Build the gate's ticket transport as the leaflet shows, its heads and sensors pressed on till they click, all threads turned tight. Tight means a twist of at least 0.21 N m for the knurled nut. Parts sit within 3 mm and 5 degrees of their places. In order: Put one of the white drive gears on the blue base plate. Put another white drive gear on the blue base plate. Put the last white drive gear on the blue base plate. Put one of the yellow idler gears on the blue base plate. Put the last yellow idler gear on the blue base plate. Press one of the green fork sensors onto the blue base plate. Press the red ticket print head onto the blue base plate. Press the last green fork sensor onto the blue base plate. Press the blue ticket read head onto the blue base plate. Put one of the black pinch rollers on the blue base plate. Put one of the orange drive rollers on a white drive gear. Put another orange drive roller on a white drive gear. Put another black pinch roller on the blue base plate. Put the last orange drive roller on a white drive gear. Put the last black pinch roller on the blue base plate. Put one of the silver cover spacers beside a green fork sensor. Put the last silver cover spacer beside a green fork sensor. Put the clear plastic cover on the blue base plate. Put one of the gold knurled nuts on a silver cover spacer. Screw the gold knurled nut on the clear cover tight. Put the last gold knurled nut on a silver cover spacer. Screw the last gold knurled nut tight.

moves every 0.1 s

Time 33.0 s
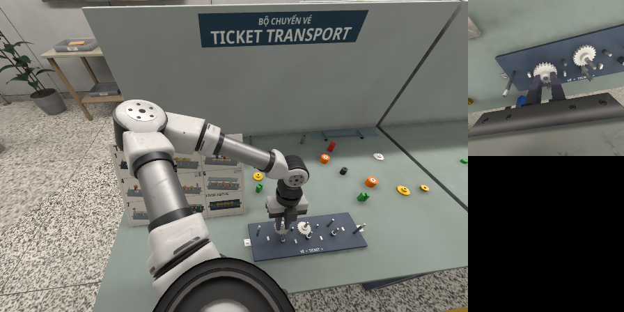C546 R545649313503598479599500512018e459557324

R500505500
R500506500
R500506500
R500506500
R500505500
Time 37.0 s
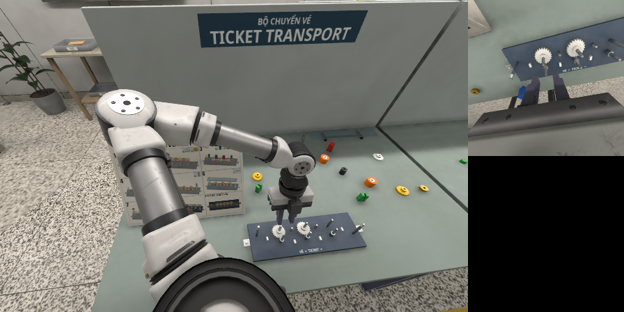C546 R545637313503598479599500512027e457550320

B499488500
B498484500
B498481500
B498478500
B498475500
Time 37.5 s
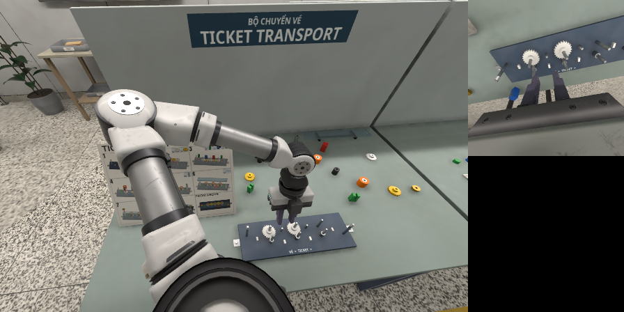C546 R545637313503598479599500512027e456550320

B497472500
B497469499
B496466499
B496463499
B496461500
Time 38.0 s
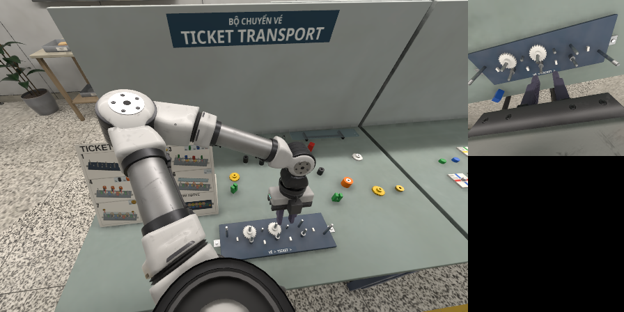C546 R545637313503598479599500512027e455550320

B497459500
B496458500
B496456500
B495455500
B495454499
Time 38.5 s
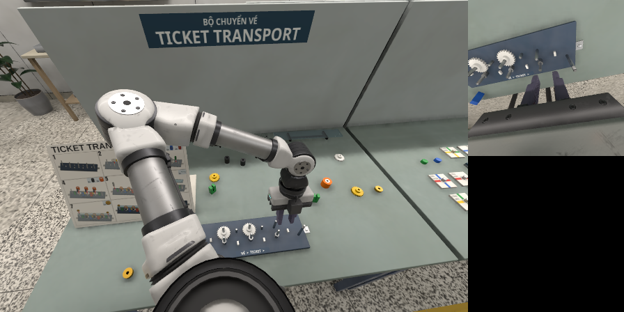C546 R545637313503598479599500512027e455550320

B495453499
B496452499
B496452500
B495452500
B495452500
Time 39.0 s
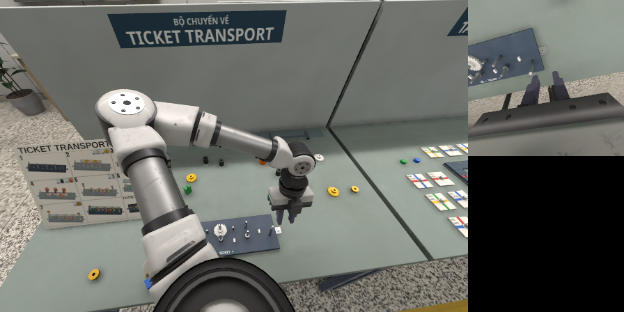C546 R545637313503598479599500512027e455550320

B495453499
B496454499
B496455500
B496456500
B496458500
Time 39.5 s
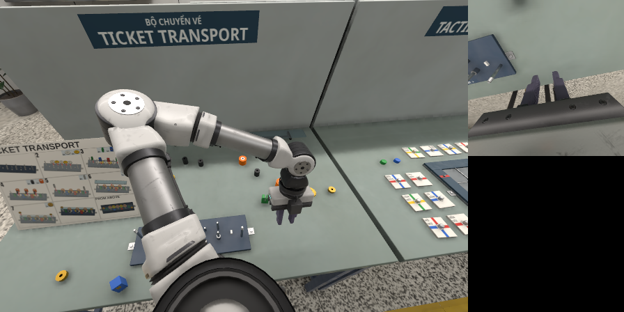C546 R545637313503598479599500512027e455550320

B496459499
B496462500
B496464500
B497467500
B497469499
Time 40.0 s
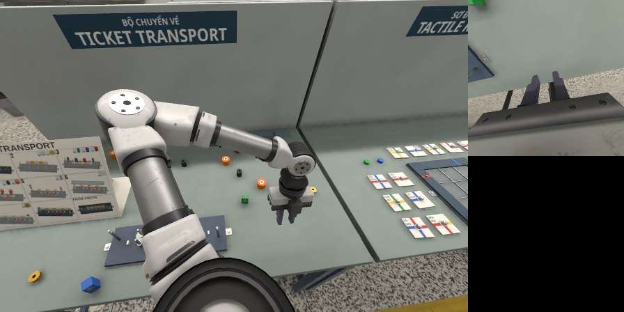C546 R545637313503598479599500512027e456550320

B497472499
B498475500
B498478500
B498482500
B498485500
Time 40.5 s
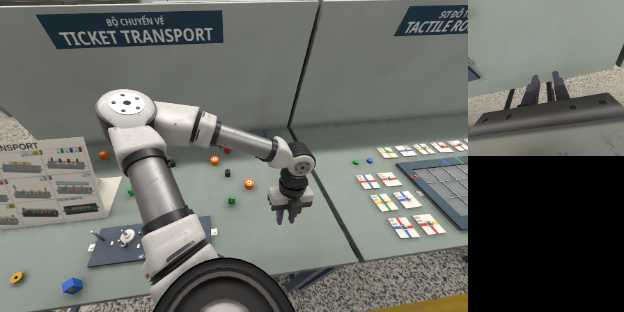C546 R545637313503598479599500512027e456550320

B499489500
B500492500
hold
hold
hold
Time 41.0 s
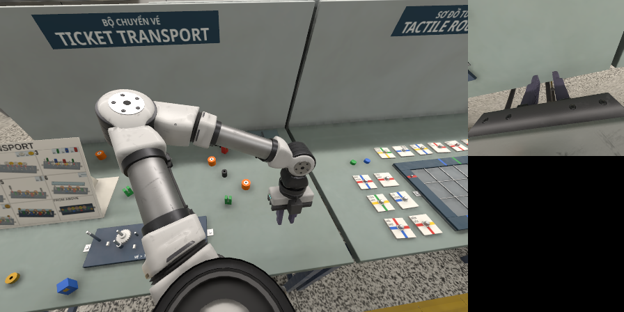C546 R545637313503598479599500512027e457550320

hold
hold
R501501507500500500506
R501501516501500500500
R501502531502500500500
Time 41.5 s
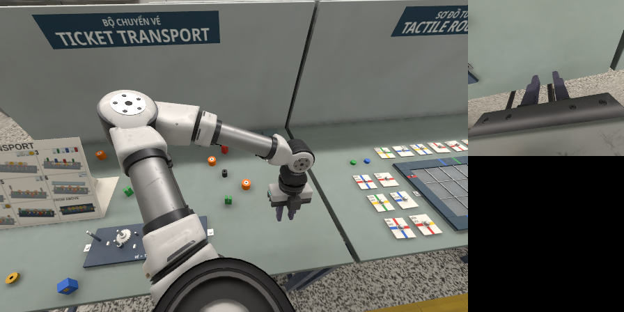C546 R546638317503598480599500512027e457551321

R502503545504500500500
R503504558504500501500
R503504566505500501500
R504505569505499500500
R503505570505499500500
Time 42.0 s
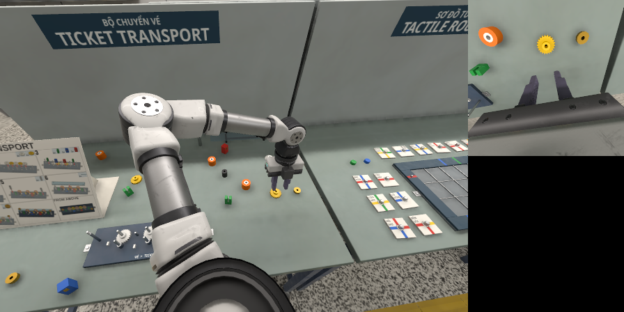C546 R547640348502599487599500513033e462554325

R503504570505500500500
R504504570505500501500
R504505570505500501500
R504506570506500500500
R503509566506500500500
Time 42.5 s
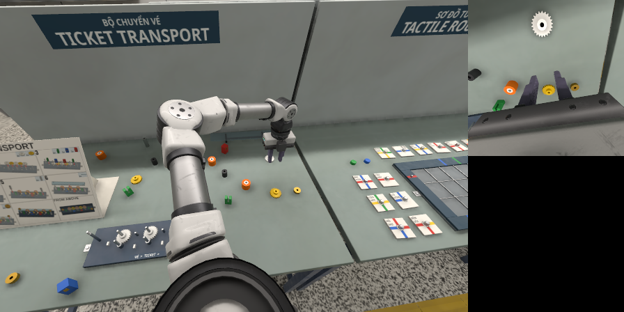C546 R549643383501600494599500513033e475562332

R503513560506500500500
R503519547
R502522533504499500500
R501519517
R501514506502500500500
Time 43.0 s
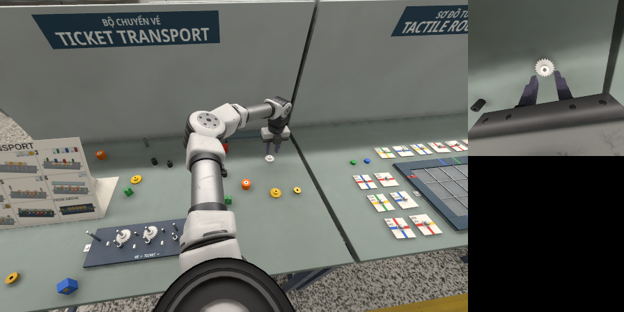C546 R549652401501600499599500514033e487571336

R500507501
R501503500
hold
hold
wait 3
R500503501
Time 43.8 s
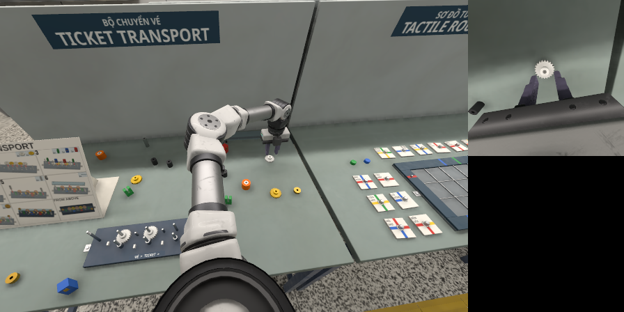C546 R549653401500600500599500513033e487572337

R500508501
R499514501
R499517501
R499514501
R500509501
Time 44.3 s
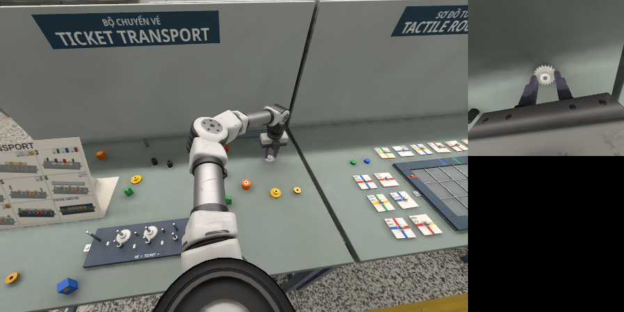C546 R549660401500600500599500513033e488576337

R500504500
hold
hold
R500500500500500500467
hold
hold
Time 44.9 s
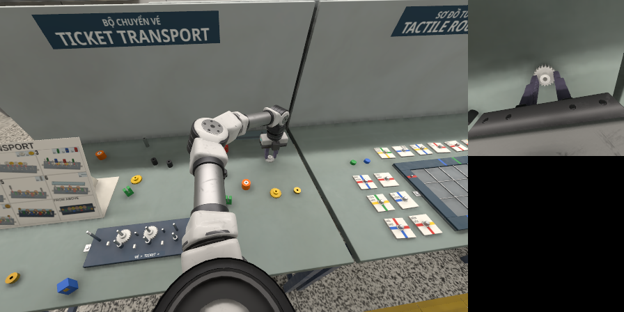C546 R549660401500600500599500513023e488576337

hold
hold
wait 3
R499494500
R499486499
R495473495
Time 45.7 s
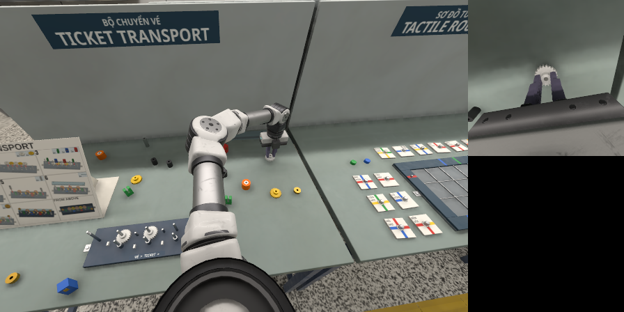C546 R549657401500600500599500513018e488575337

R489464489
R477461479
R467467468
R458478460
R454489455499500501500
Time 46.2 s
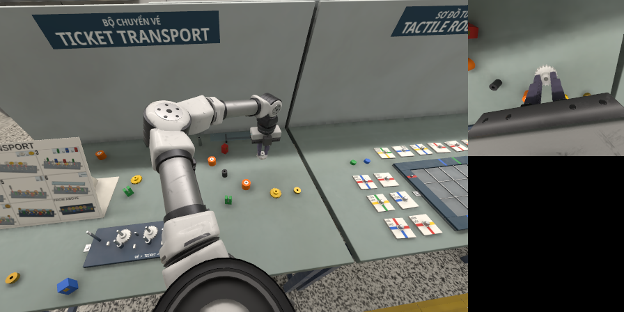C546 R534641387501600501599499513018e469561330

R452496454
R452499453
R452500453
R452500453
R452500454
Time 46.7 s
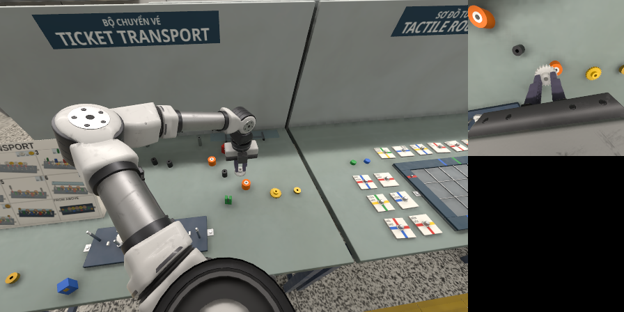C546 R510640364500600501599500513018e444552311

R452500454e456501451
R452500454e456510447
R453500454e461506443
R453500454
R453500454
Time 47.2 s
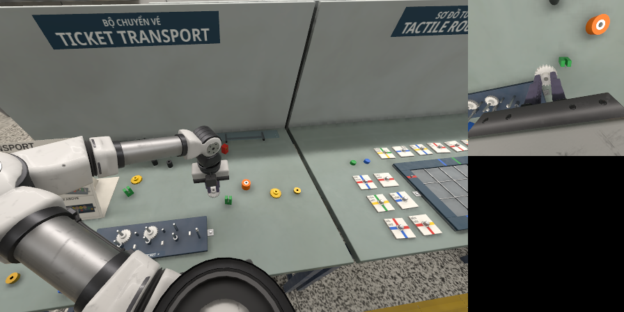C546 R485640341500600501599500513018e424552283

R453500454e478500432
R454499455499501500500e480512429
R457500459e486512431
R462502463
R469504470
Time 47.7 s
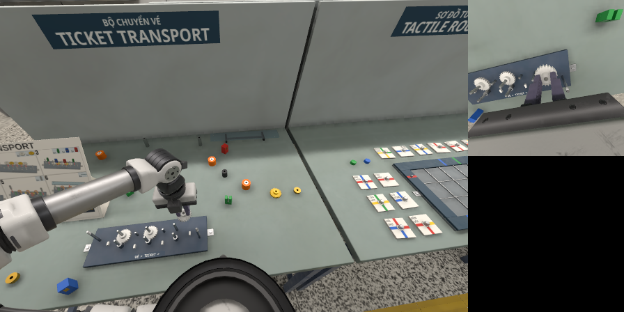C546 R463640320500600500599500512018e416554248

R476506477
R485507487
R493508494
hold
R500502500
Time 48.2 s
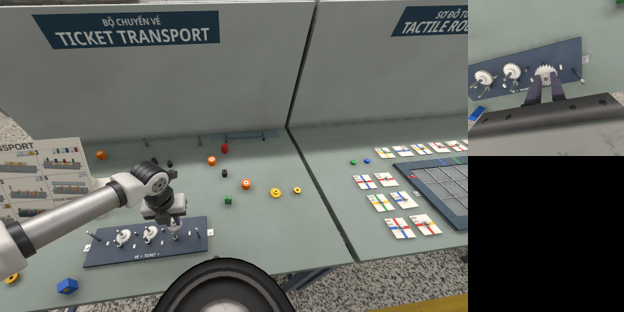C546 R457643315500600500599500512018e416555238

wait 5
R499500501
R498501502
R496501502
R496502502
R497502502
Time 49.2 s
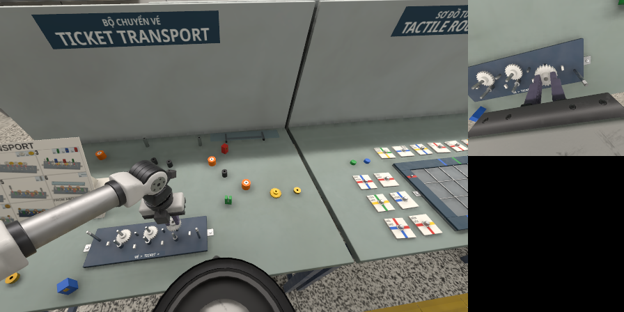C546 R456643315500600500599500512018e416555238

R498504502
R499505501
R500506500
R500506499
R500506500
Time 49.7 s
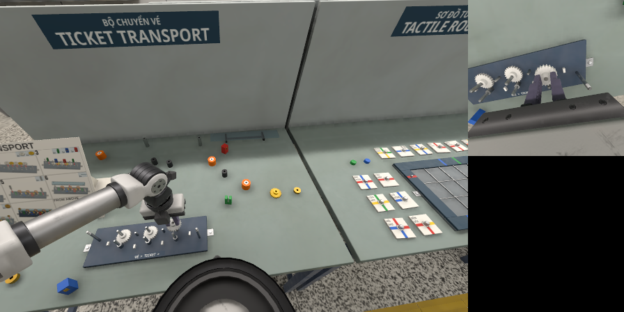C546 R456646316500600500599500512018e416557239

R500505500
R500505500
R500505499
R500506500
R500506500
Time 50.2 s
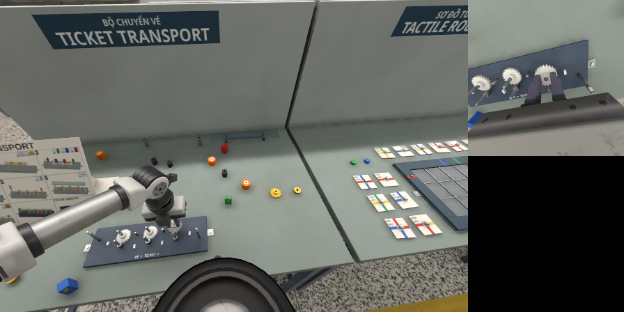C546 R456649316500600500599500512018e415558240

R500506500
R500505500
R500505500
R500506500
R500506500
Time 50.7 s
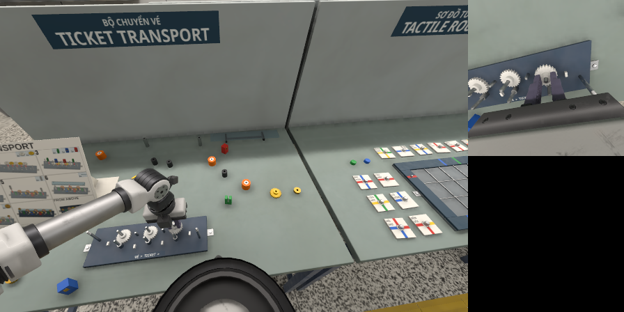C546 R456652316500600500599500512018e415560241

R500506500
R500505500
R500505500
R500506500
R500506500
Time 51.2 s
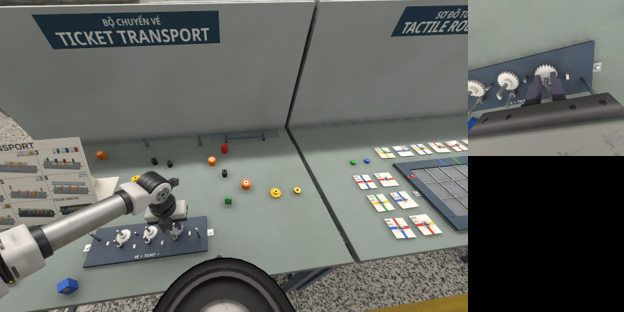C546 R456655316500600500599500512018e414562242

R500506500
R500505500
R500505500
R500504500
hold
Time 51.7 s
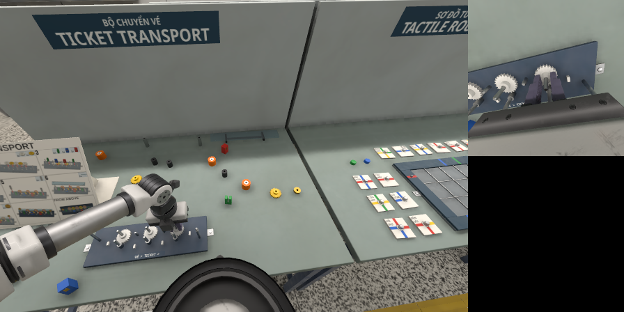C545 R456657316500600500599500512018e414563242

hold
R500502500500500500510
R500501500500500500509
hold
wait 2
R500499499
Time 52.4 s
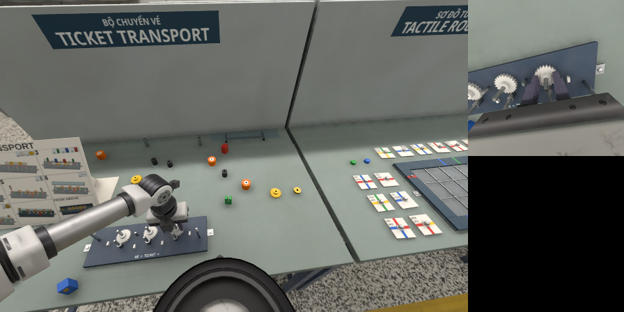C546 R456657316500600500599500512027e414563242

hold
hold
hold
R500494501
R500485501
R502471503
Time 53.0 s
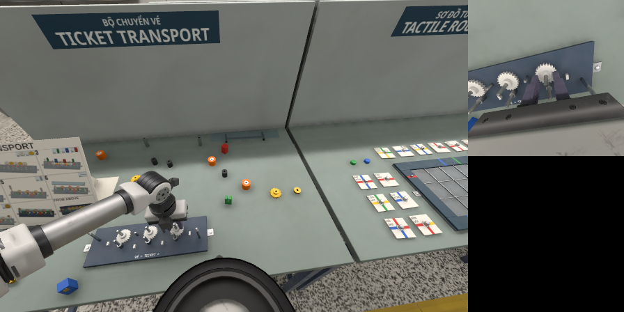C546 R456653316500600500599500512027e414561242

R506461506
R513460514
R521467521500500500506
R531481528
R540493532
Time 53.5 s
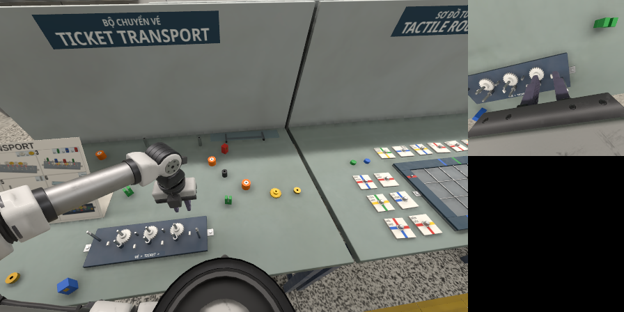C546 R466637326500600500599500513027e416552250

R550499531
R558500527e512505566
R562500524
R563500522
R563500520500499500500
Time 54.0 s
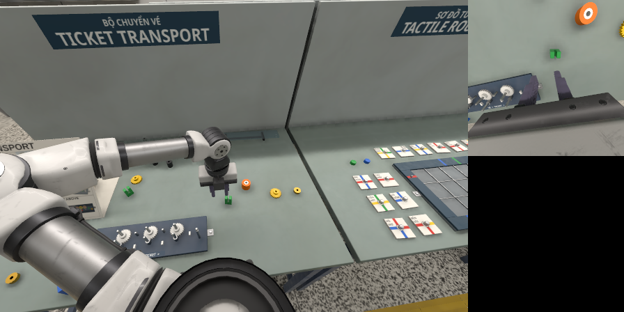C546 R497637339500600500599500513033e424554284

R564500519
R565500518
R565501518
R564502518
R563506517
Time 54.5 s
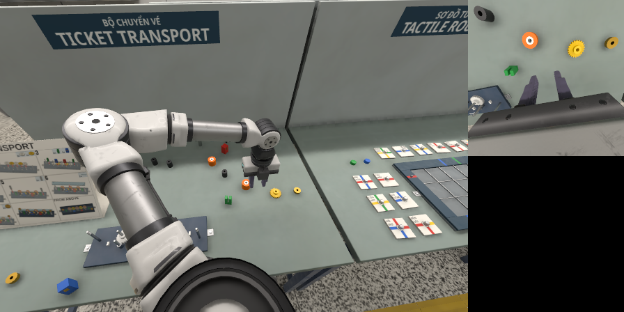C546 R530638348500600500599500514033e445555313

R558514516
R550523514
R534529510
R518530505
R506523502
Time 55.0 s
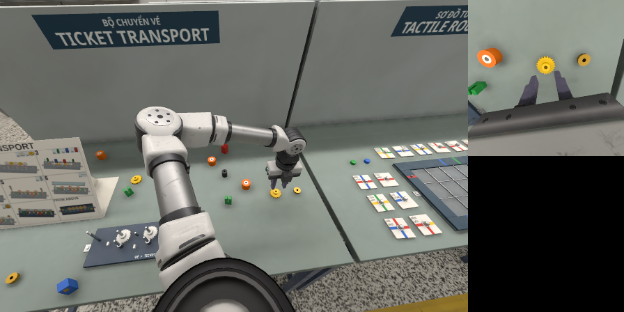C546 R549651352500600499599501513033e465563328

R502515501
R500507500
hold
hold
hold
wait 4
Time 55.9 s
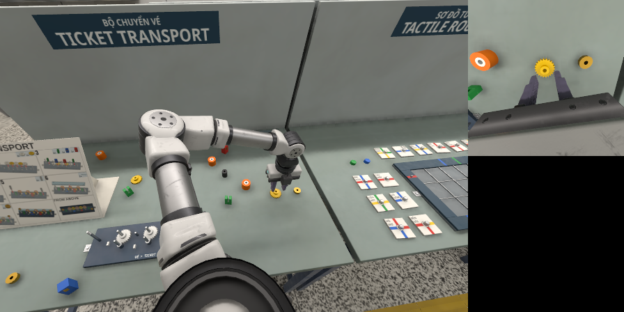C546 R549653352500600500599500513033e465566329

R500504502
R499509503
R499514503
R500516503e501512502
R500514502e499511501
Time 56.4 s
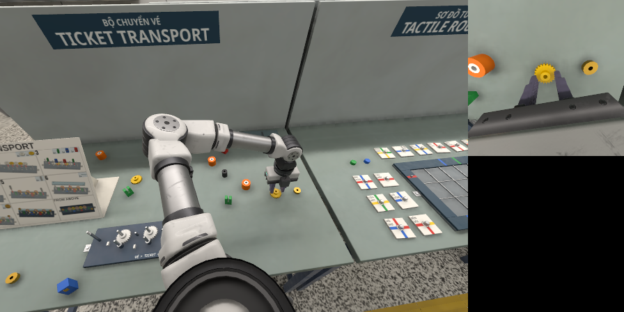C546 R549659354500600500599500513033e466569330

R500510501
hold
hold
hold
R500500500500500500467
hold
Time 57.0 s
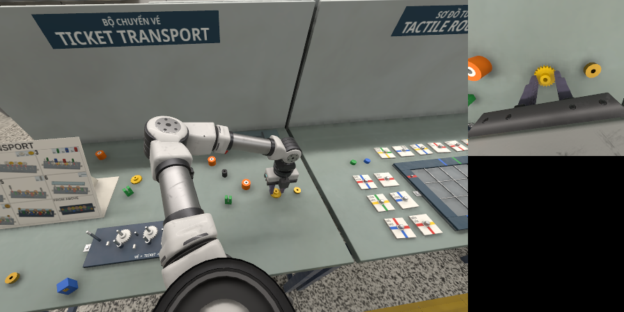C546 R549660354500600500599500513032e466570330

hold
hold
hold
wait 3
R500494500
R499485499
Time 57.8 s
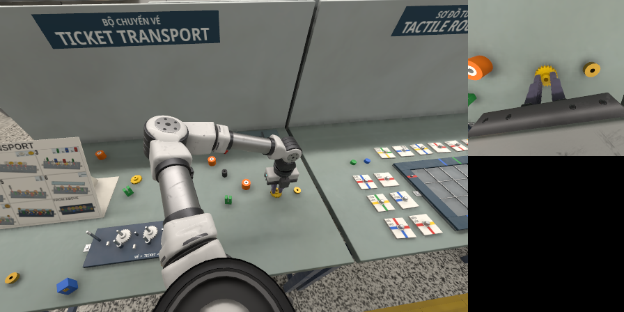C546 R549659354500600500599500513017e466570330

R494471497
R487460495
R473457490
R459462484
R447475479
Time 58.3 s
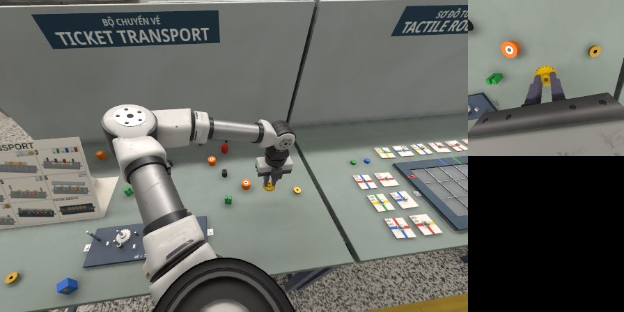C546 R536640349500600501599500513017e455558322

R441487477
R438495475
R437499475
R438500475
R438501476
